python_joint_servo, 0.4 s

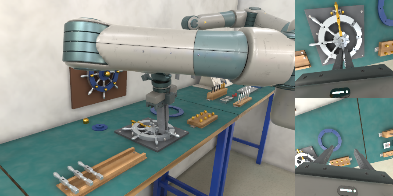R joints 111 35 -108 101 -74 82 -96, 607 -176 957, 0 0 -100, -36 -93 0, 87. L joints 94 47 -106 130 84 -68 87, 462 164 816, 1 -17 -99, 6 -98 17, 9. Torso joints 619. Base. Camera -37 809 1186, 65 -71 -29, -73 -68 4
right.servo_j([1.936, 0.609, -1.876, 1.761, -1.297, 1.425, -1.682])
right.gripper.move(0.087)
left.servo_j([1.640, 0.814, -1.855, 2.269, 1.459, -1.193, 1.520])
left.gripper.move(0.009)
torso.move(0.619)
base.move(0.000, 0.000, 0.000)

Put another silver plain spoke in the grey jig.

right.servo_j([1.936, 0.609, -1.876, 1.760, -1.297, 1.425, -1.683])
left.servo_j([1.648, 0.779, -1.874, 2.262, 1.449, -1.224, 1.549])
left.gripper.move(0.000)
